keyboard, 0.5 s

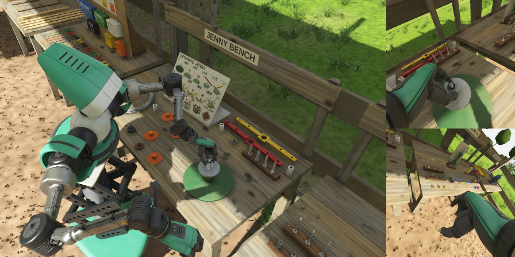R -21 797 368, 0 100 0, 100 0 -9, 42, tips 15 7 125, 15 86 125, 6 43 74, -10 41 65, -21 39 59. L 76 947 826, 16 93 -32, -92 2 -39, 13, tips 15 -27 124, 15 -64 125, 7 -45 63, -10 -43 56, -22 -42 51. Base. Camera 1081, 0 67 74, 100 0 0

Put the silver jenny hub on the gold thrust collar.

R> x1 L> f33 x13
